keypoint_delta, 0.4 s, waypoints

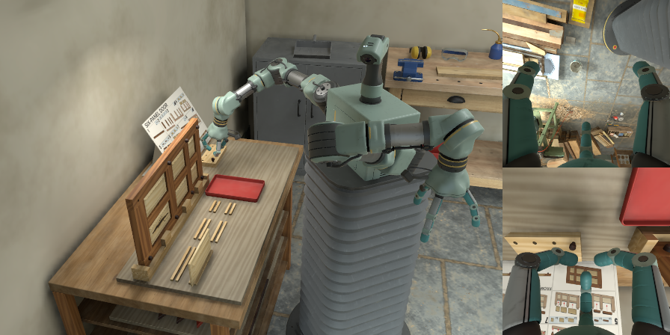R -193 1081 1850, -24 97 8, -70 -11 -71, 27, tips 0 -22 132, 18 11 132, -19 10 132. L 427 729 909, 0 100 0, -35 0 94, 142, tips 0 82 147, 71 -41 147, -71 -41 147. Base. Camera 2012, -1 53 85, 100 3 0

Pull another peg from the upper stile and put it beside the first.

R562485403397456528402431518i500500500m499500499 L499500500500500500500500500 B500500500
